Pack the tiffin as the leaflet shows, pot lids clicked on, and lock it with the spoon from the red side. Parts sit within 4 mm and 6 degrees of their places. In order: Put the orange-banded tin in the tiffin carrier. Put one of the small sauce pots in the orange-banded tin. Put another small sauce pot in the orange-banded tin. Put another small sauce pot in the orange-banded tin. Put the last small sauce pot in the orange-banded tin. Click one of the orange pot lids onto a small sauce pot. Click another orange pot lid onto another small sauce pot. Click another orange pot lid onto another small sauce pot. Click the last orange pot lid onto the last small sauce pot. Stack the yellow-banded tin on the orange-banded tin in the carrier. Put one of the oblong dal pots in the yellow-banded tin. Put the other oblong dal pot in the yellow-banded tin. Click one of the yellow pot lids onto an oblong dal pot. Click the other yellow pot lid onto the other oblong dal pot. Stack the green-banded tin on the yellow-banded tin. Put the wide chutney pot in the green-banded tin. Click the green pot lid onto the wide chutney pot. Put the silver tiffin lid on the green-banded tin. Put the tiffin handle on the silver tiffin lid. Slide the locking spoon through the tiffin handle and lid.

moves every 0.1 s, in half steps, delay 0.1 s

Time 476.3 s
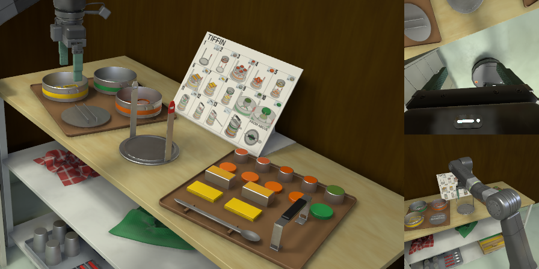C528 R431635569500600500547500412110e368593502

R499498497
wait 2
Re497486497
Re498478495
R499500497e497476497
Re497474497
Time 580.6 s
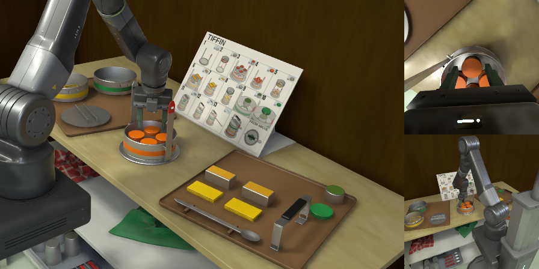C528 R483686609501598518600500499059e444551565

R501394498
R499392497
R498392499
R492394503
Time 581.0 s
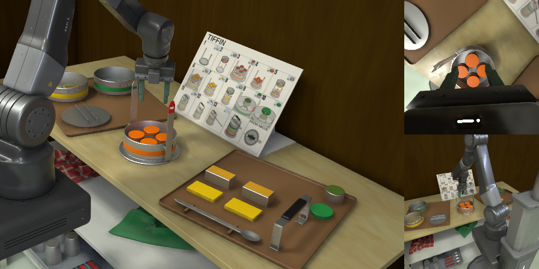C528 R483665609501598518600499499059e437543554

R471412518497496501500
R447434534496490500500
R428464548496488500500
R414488555496488500466
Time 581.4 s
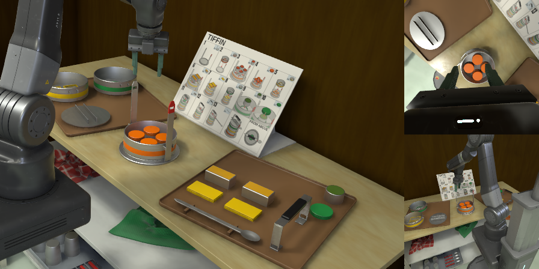C528 R473647616500599515600500505059e427538545

R409506557496486500500
R409514557496486500500
R409522555497486501500
R409526555497486501500
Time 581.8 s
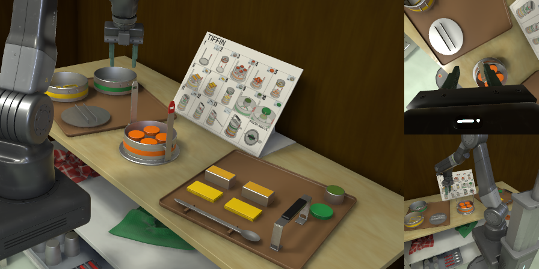C528 R453650629498599512599500515032e422540552

R412530554496486498500
R413532552496486498500
R413534552497488501500
R415534553497488501500
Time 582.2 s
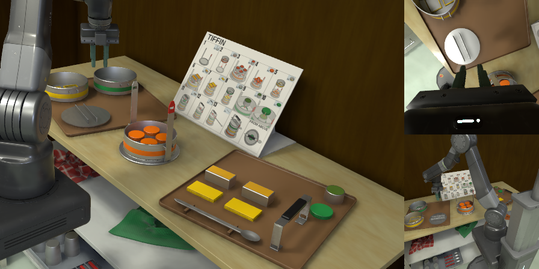C528 R434657642498600508597500525025e415545564

R416534556498486499500
R416534556496486498500
R417534554496486500500
R417534554497486501500
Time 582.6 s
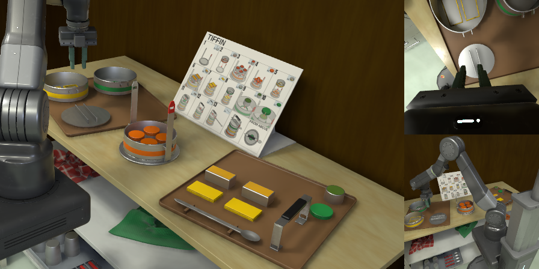C528 R417664653499600505594499534025e409551574

R416532556498486499500
R415530557498486499500
R418528556496488498500
R422524556496488498500
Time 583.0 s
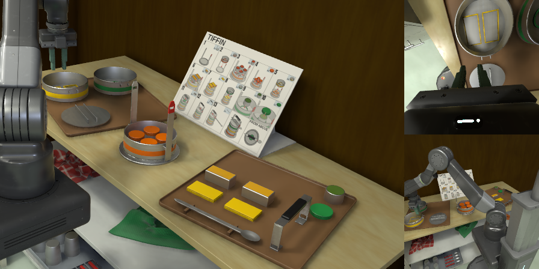C528 R399672666499600502590500544025e400561586

R434518548498488499500
R451510538500492500500
R471504522500496500500
R485502509500498500500
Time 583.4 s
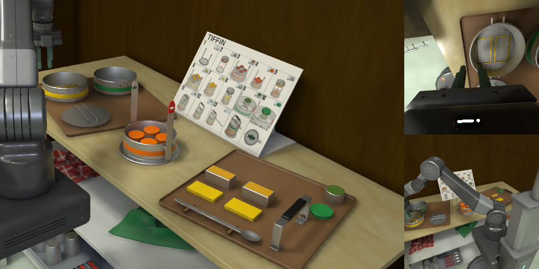C528 R385676677500600500587500550025e391574595

R495498502
hold
hold
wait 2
R502516496
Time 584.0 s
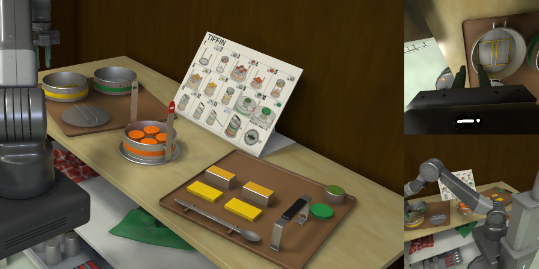C528 R384676678500600500586500550025e391574595

R503538497500498500500
R503566499
R501584498
R502578496
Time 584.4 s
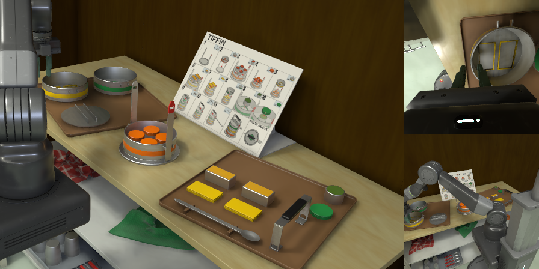C528 R385687678500600500586500551025e390578598

R501554498
R501524498
R499506497
hold
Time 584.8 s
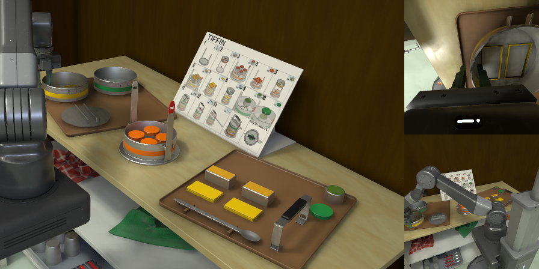C528 R385697677500600500586500551025e389584602

R501498498500500500475
hold
hold
hold
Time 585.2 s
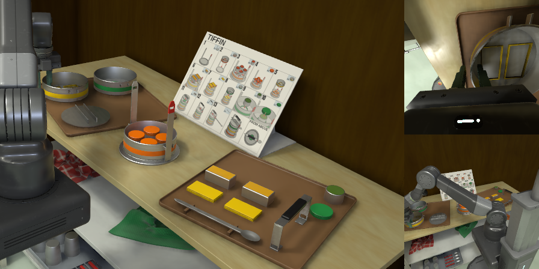C528 R385697677500600500586500551025e389584602

hold
hold
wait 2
R501484498
R505468493
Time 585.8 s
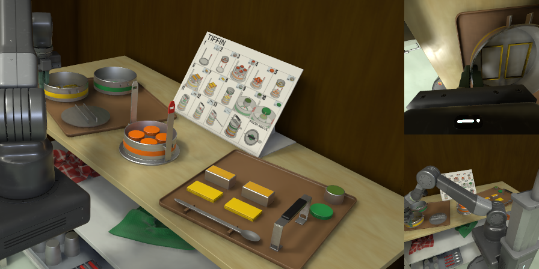C528 R385697677500600500586500551005e389584602

R521452476
R539442458503498499500
R554436445503496499500
R560434436500494500500
